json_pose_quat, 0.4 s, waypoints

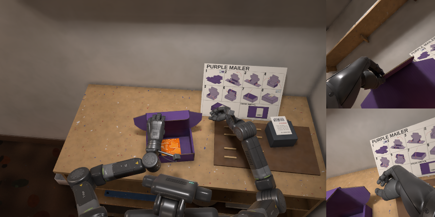R 612 -213 172, 33 75 -57, 91 -41 -1, 12, tips 15 34 125, 21 60 125, 4 61 125, -12 61 122, -28 62 109. L 555 28 233, 88 -12 -46, -46 7 -89, 0, tips 15 -41 125, 21 -55 126, 4 -55 125, -13 -53 123, -28 -51 110. Base. Camera -202 -14 1241, 63 3 -77, -1 -100 -5
{"right": {"position": [0.612, -0.213, 0.172], "rotation": [0.253, -0.745, -0.482, -0.386], "gripper": 0.012, "thumb": [0.015, 0.034, 0.125], "index": [0.021, 0.060, 0.125], "middle": [0.004, 0.061, 0.125], "ring": [-0.012, 0.061, 0.122], "little": [-0.028, 0.062, 0.109]}, "left": {"position": [0.555, 0.028, 0.233], "rotation": [0.341, -0.559, 0.647, -0.391], "gripper": 0.000, "thumb": [0.015, -0.041, 0.125], "index": [0.021, -0.055, 0.126], "middle": [0.004, -0.055, 0.125], "ring": [-0.013, -0.053, 0.123], "little": [-0.028, -0.051, 0.110]}, "base": [0.000, 0.000, 0.000]}

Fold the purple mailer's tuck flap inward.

{"left": {"position": [0.547, 0.029, 0.211], "rotation": [0.281, -0.592, 0.682, -0.325], "gripper": 0.003, "thumb": [0.015, -0.039, 0.125], "index": [0.021, -0.058, 0.126], "middle": [0.004, -0.058, 0.125], "ring": [-0.014, -0.055, 0.122], "little": [-0.028, -0.053, 0.110]}}
